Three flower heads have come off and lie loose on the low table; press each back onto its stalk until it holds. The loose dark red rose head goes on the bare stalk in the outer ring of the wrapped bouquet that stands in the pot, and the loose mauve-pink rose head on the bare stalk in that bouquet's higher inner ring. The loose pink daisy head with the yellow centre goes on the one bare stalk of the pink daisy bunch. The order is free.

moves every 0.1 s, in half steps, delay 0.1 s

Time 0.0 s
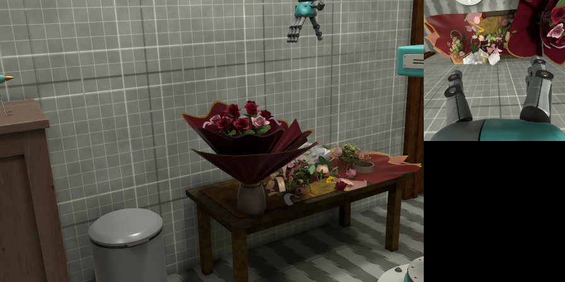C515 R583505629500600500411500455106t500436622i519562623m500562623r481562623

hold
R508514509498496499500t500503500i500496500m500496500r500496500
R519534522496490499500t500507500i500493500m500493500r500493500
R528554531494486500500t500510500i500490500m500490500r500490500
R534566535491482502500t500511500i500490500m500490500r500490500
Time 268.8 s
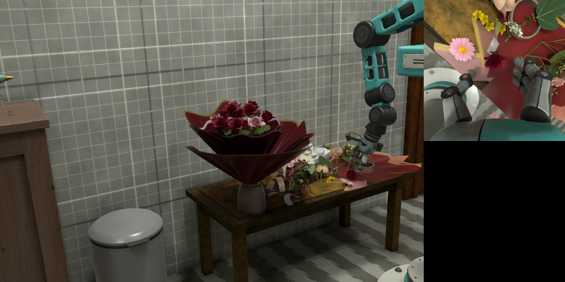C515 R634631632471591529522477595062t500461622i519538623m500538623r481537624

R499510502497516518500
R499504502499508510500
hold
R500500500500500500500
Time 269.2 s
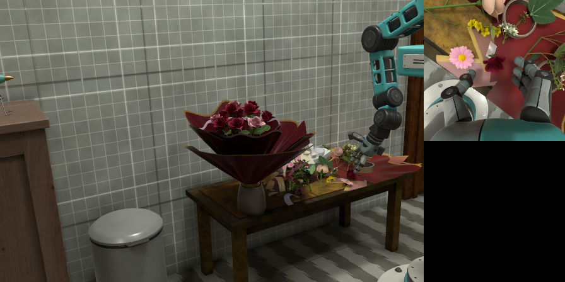C515 R634632633464588531534481592062t500461622i519538623m500538623r481537624

hold
hold
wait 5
R496512505t500501500i500498500m500499500r500499500
R493524510t500502500i500499500
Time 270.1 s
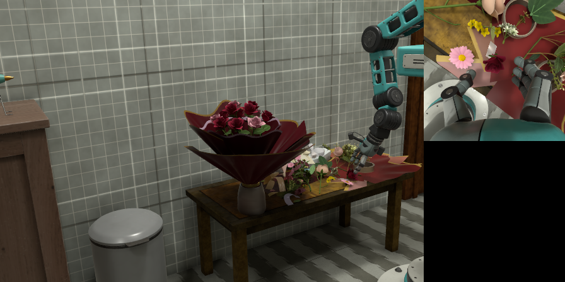C515 R634632633464588531534481592062t500461622i519538623m500538623r481537624

R491526510t500508500i500496500m500496500r500496500
R491522508t500500499i500499500m500500499r500500499
R494518507t500506500i500496500m500496500r500497500
R496512505t500498500i500501500m500500499r500501500
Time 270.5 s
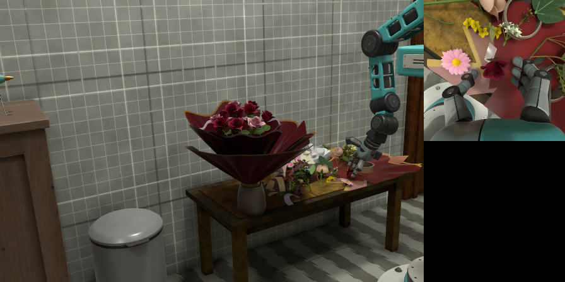C515 R632638635464588531534481592057t500464622i519536623m500536623r481535623

R499506502t500499500i500501500m500500501
R499502502i500501500m500501500r500501500
hold
hold
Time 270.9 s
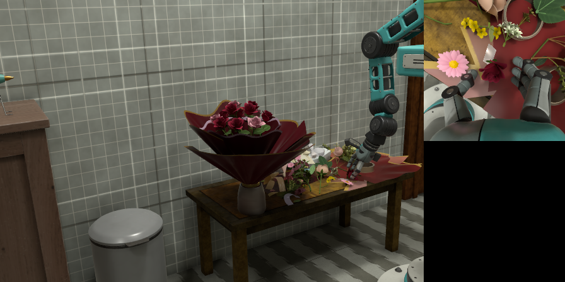C515 R632639636464588531534481592058t500463622i519536623m500536623r481536623

Rt500502500i500498500m500498500r500498500
Rt500505500i500495500m500495500r500495500
Rt500509500i500491500m500491500r500491500
Rt500511500i500489500m500489500r500489500
Rt500503500i500499500m500499500r500499500
Rt500508498i500496499m500496499r500496499
Rt500512497i500495499m500494499r500495499
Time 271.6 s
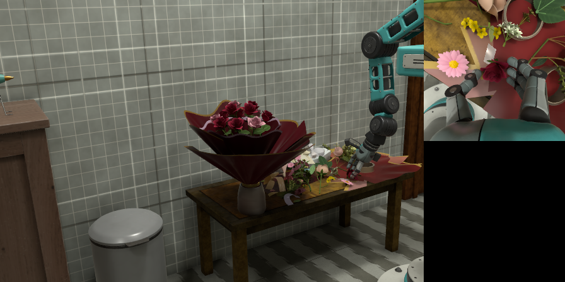C515 R632639636464588531534481592041t500471622i519527623m500527623r481527623

Rt500515496i500492498m500491498r500492498
Rt500512497i500493499
Rt500511498i500492499m500491499r500494499
Ri500494500r500495500
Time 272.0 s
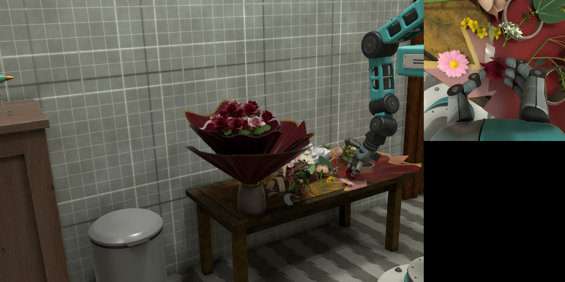C515 R632639636464588531534481592027t500480620i519523622m500523622r481522622

Rt500503500r500497500
Rt500501501i500497500m500496500r500499501
Rt500499501m500498500r500501501
Rt500499501i500499500r500502501
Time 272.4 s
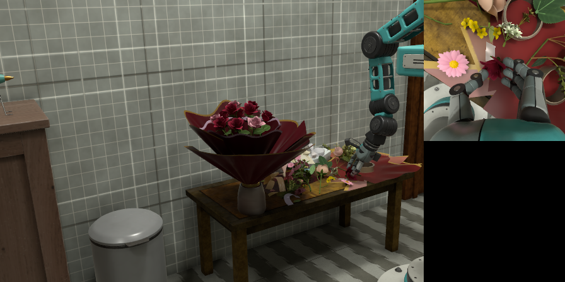C515 R632639636464588531534481592024t500482620i519521622m500521622r481518622

Rt500498500m500499500
Ri500501500r500502500
Rt500498500m500500501
Rt500498501
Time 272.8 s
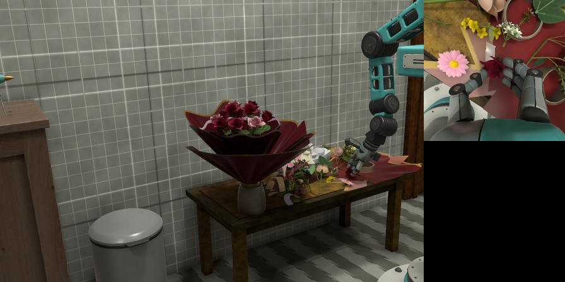C515 R632639636464588531534481592025t500481621i519520622m500521623r481519623

hold
hold
R500496500t500498501i500501501m500501500r500502501
R500492500t500499500i500500501m500500499r500500501
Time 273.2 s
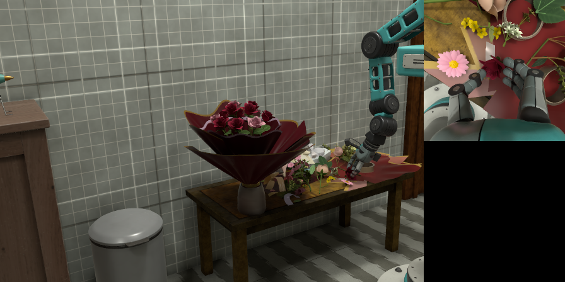C515 R632639636464588531534481592027t500479621i519521622m500521623r481520623

R500486500t500498500i500501500m500501499r500502500
R500482500t500498500i500501500m500502500
R500478500m500502500
R500476500r500501500
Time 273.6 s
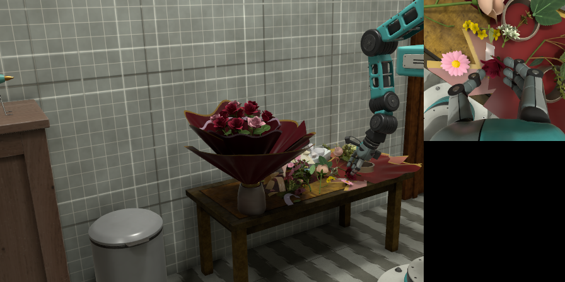C515 R632636636464588531534481592030t500477622i519522623m500522623r481522623

R500484500
hold
hold
hold
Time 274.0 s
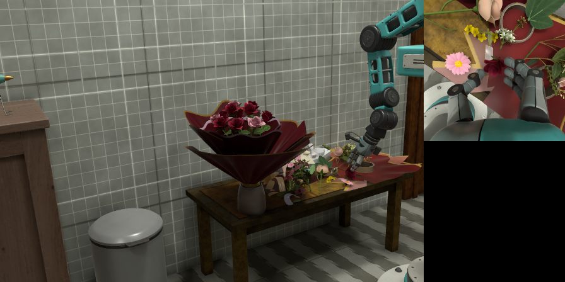C515 R632632636464588531534481592032t500476622i519523623m500523623r481523623

hold
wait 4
R500500500499508502500t500496500i500504500m500503500r500504500
R501498498498516506500t500493500i500507500m500506500r500507500
R501496496499522510500t500490500i500510500m500510500r500510500
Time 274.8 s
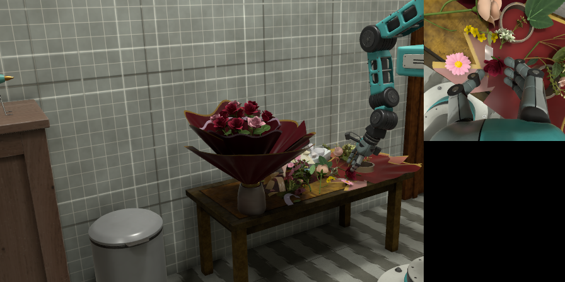C515 R632632636465588532536481591032t500476622i519523623m500523623r481523623

R501496498499526510500t500489500i500511500m500511500r500511500
R501498498499528510500t500491500
R501500498500530513500
R501502496500530513500
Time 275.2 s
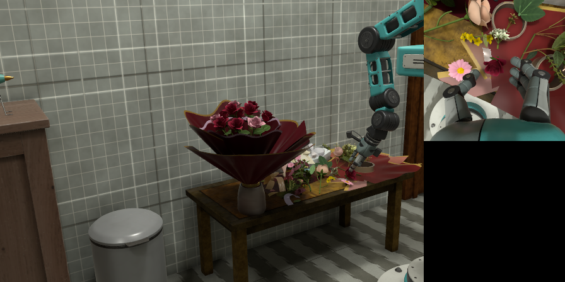C515 R632632635465586538554486583053t500466622i519534623m500534623r481534623

R501502498499530512500
R501502498499528512500
R501504498499526510500
R501504498500522508500
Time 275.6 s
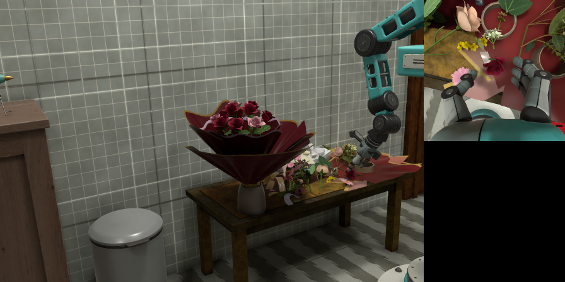C515 R632632635466582545573493568058t500463622i519536623m500536623r481536623

R501504498500520508500
hold
hold
hold
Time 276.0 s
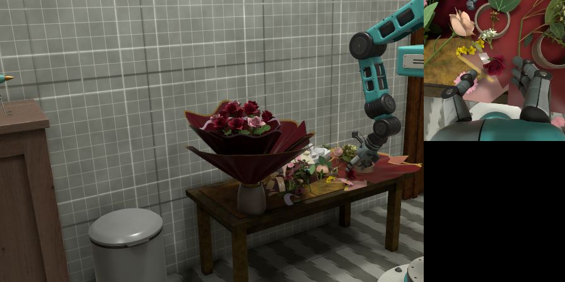C515 R632633634468581549581497558058t500463622i519536623m500536623r481536623

hold
hold
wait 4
R496512507
R492522512498500501500
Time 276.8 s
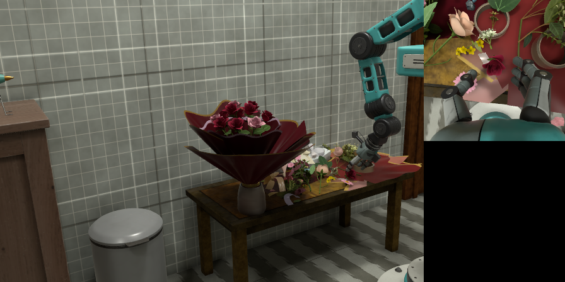C515 R632633635468581549581497558058t500463622i519536623m500536623r481536623

R492522514
R494518513498500499500
R495514509
R498510506
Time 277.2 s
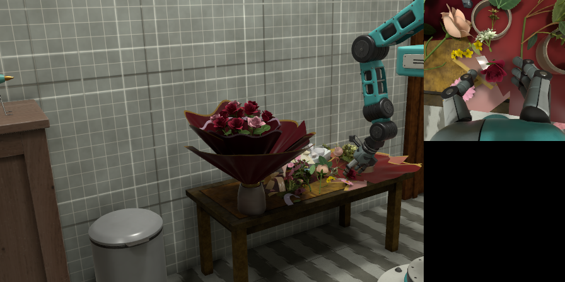C515 R630638638468582548581498558058t500463622i519536623m500536623r481536623

R499506504
hold
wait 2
Rt500504500i500496500m500496500r500496500
Rt500507500i500493500m500493500r500493500
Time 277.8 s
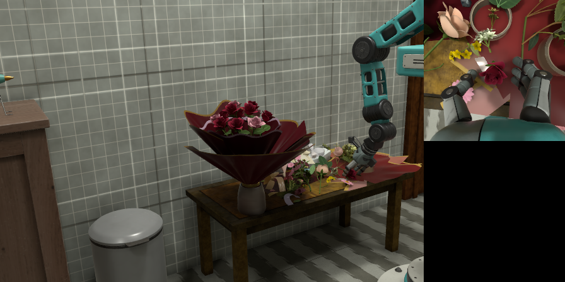C515 R630639638468582548581498558058t500463622i519536623m500536623r481536623

Rt500511500i500490500m500490500r500490500
Rt500502500i500499500m500499500r500499500
Rt500506499i500497500m500497500r500497500
Rt500501500i500498500m500498500r500498500
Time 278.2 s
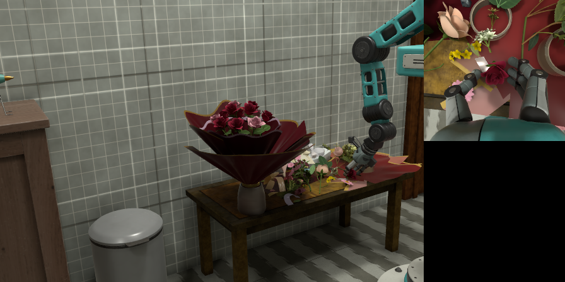C515 R630639638468582548581498558044t500470622i519529623m500529623r481529623

Rt500505500i500495500m500495500r500495500
Rt500500501i500499500m500499500r500499500
Rt500504500i500499500m500498500r500499500
Rt500508498i500497499m500496499r500498499
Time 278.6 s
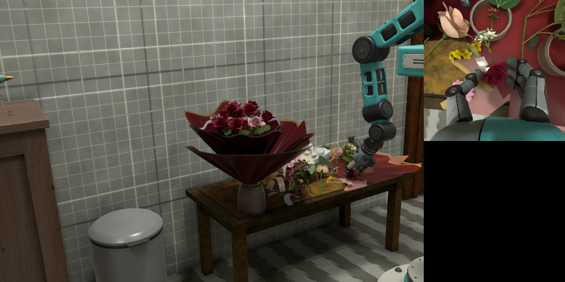C515 R630639638468582548581498558041t500471622i519527623m500528623r481527623

Rt500511497i500496499m500495499r500496499
hold
Rt500509498i500496500m500492499r500494500
Rm500491498r500494499
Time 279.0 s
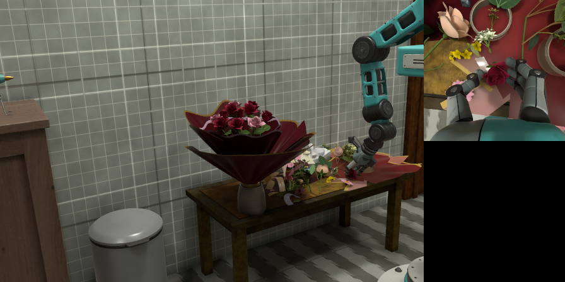C515 R630639638468582548581498558038t500475621i519524622m500528623r481526623

Rt500507499m500491499
Rt500505499i500498499m500493499r500496499
Ri500499500m500494500r500497500
Rt500504500m500496500r500498500
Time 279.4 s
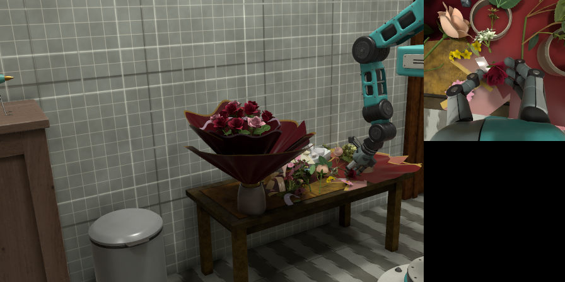C515 R630639638468582548581498558035t500475621i519522623m500526623r481524623

Ri500501500r500499500
Rt500503500
Rt500502500m500498499r500499500
Ri500501500r500501500
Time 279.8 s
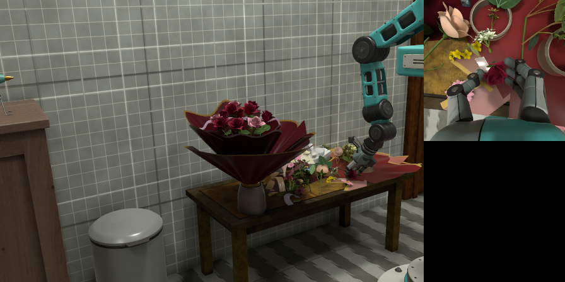C515 R630639638468582548581498558035t500475622i519523623m500526623r481524623

Rt500501499
Rm500499500
Rt500501500m500497500r500499500
Rt500502500i500499500m500496500r500498500
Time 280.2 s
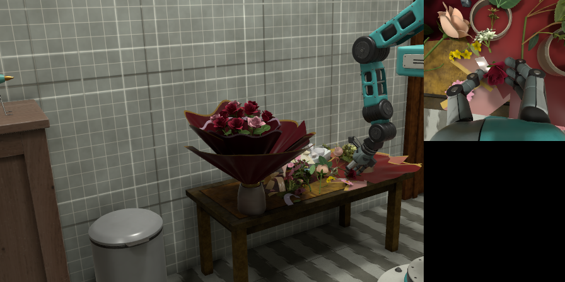C515 R630639638468582548581498558036t500475621i519524623m500526623r481525623

Rt500504500m500495499
Rr500498500
hold
Rt500503500m500497500
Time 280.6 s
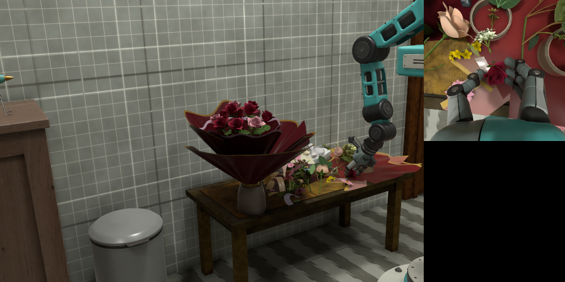C515 R630639638468582548581498558035t500476622i519523623m500525623r481524623

Rt500501500m500499500r500499500
R500496500t500500499m500499500r500501500
R500488500t500501500m500499500r500499500
R500482500t500501500r500499500
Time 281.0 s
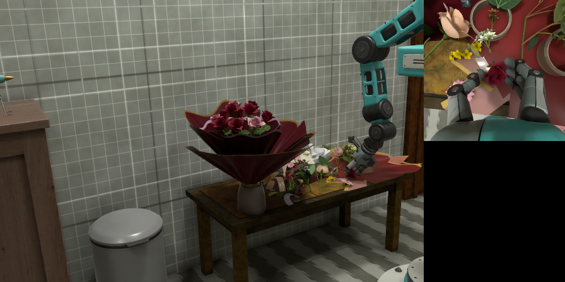C515 R630638638468582548581498558035t500475622i519523623m500526623r481524623

R500478500t500501500r500499500
R500476500
R500480500
R500490500
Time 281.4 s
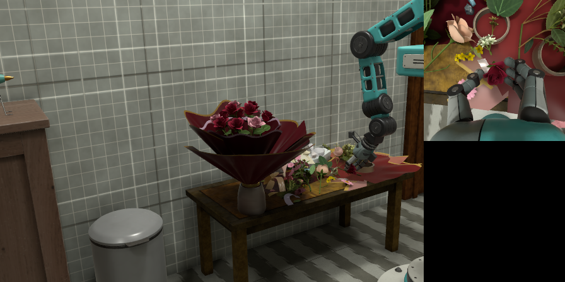C515 R630633638468582548581498558036t500475622i519523623m500526623r481523623

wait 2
Rt500502500
Rm500498499
hold
Rt500502499
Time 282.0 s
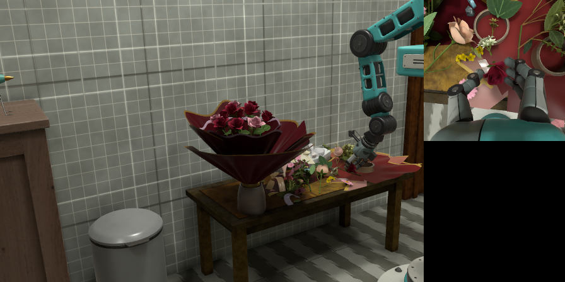C515 R630633638468582548581498558035t500475622i519523623m500526623r481524623

Rm500497500
R500498500m500497500
R500490500t500502499
R498480501
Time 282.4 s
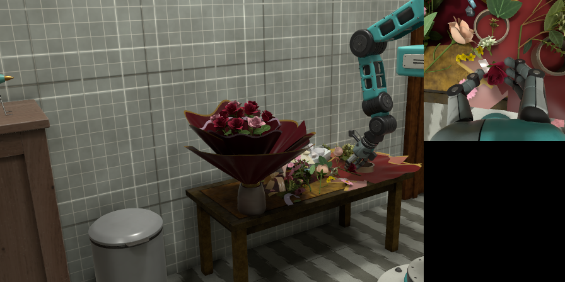C515 R630632638468582548581498558035t500475621i519523623m500525623r481524623

R497470503
R497464503t500503500
R497458503m500497499
R494450505499500502500
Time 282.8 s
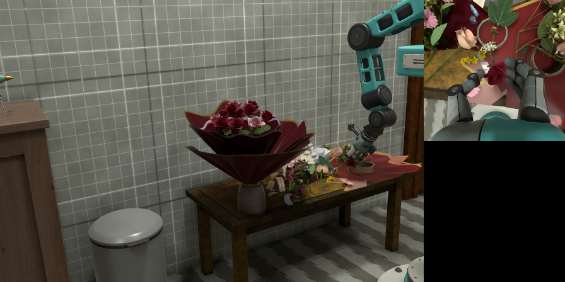C515 R630625639468582548581498558035t500476621i519523623m500525623r481524623

R490442507
R485436508499502502500
R476426510498502506500
R469416514498502508500m500497500
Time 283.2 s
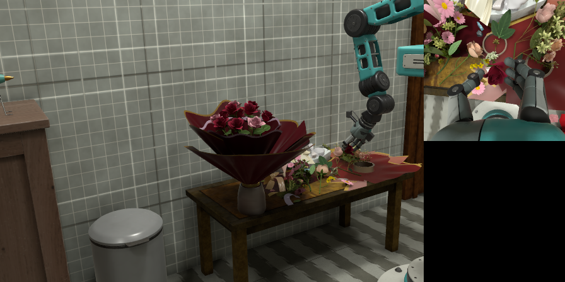C515 R627611640467581548582500557034t500476622i519523623m500525623r481524623

R456408516495504509500
R444400515495506511500m500496500
R428394512494506515500
R412386510491506518500r500499499
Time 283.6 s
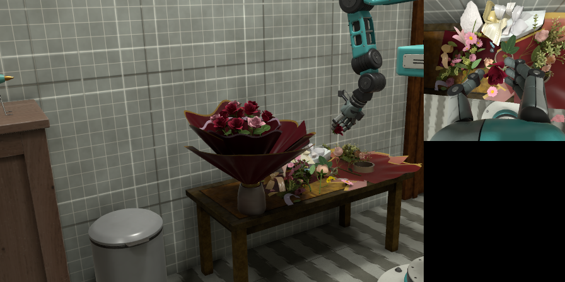C515 R616590643462580546584509554034t500476622i519523623m500525623r481524623

R400382500486508521500
R387376486483508524500r500499500
R385378466479508523500r500500501
R388386449473506521500m500497499
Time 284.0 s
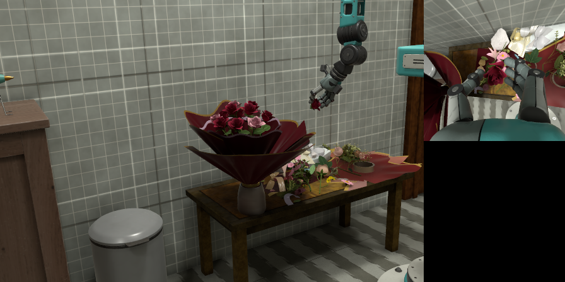C515 R593563641451578540584528547034t500476622i519523623m500525623r481523623

R395396430468506518500
R405408412465506513500
R421428398465506506500r500500499
R436444390462504501500
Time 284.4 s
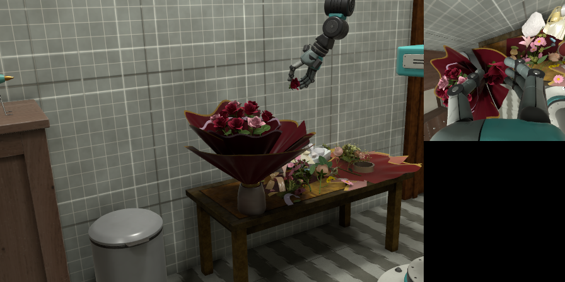C515 R570541623444580523582548533034t500476622i519523623m500525623r481524624

R452462386462504495500
R461476384465504492500
R469488393470504489500
R470498402472502488500
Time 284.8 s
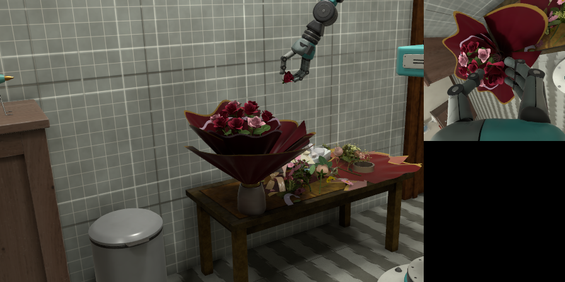C515 R561534597448586502585551516034t500476622i519523623m500525623r481524623

R471506414479502488500
R470512425482502489500
R468518437488502490500
R466524446492502493500t500502499
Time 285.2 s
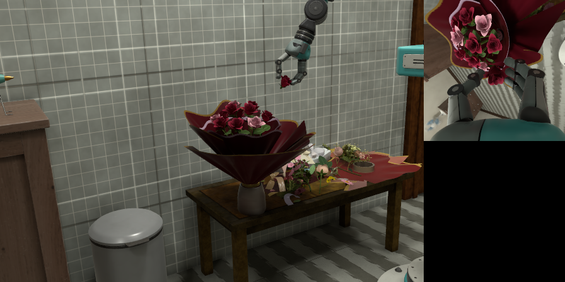C515 R554535579456589490589544507033t500476622i519523623m500525623r481524623

R467528457493500496500
R466534465495500496500
R469536476
R472538481
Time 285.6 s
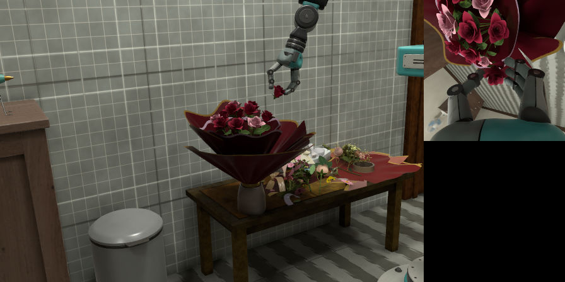C515 R547542569460591486591541504033t500476621i519523623m500525623r481524623

R476540489500500500500
R481540492
R486538498
R489534501500500500500
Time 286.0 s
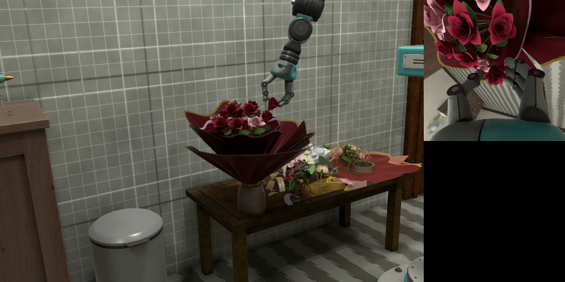C515 R542551567460591486591541504033t500476621i519523623m500525623r481524623

R496520501
R500508500t500501500
hold
hold
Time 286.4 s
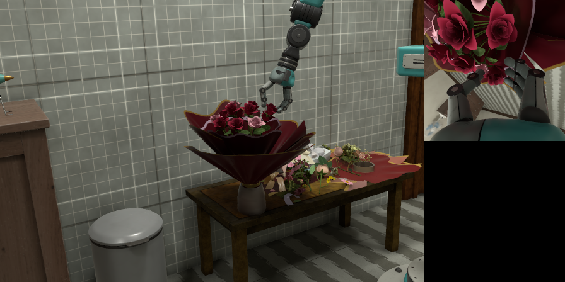C515 R541555567460591486591541504033t500476621i519523623m500525623r481524623

hold
Rt500502500m500498500
hold
hold
hold
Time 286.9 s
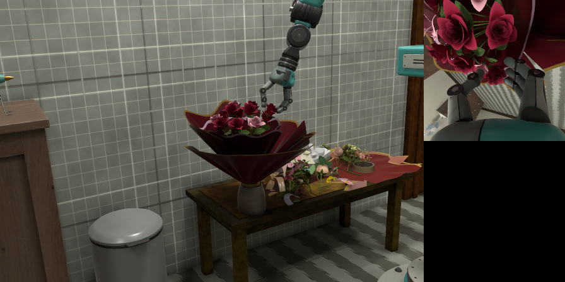C515 R541555567460591486591541504034t500476622i519523623m500525623r481524623

R499508504
R497516510
R497520510
R496518507
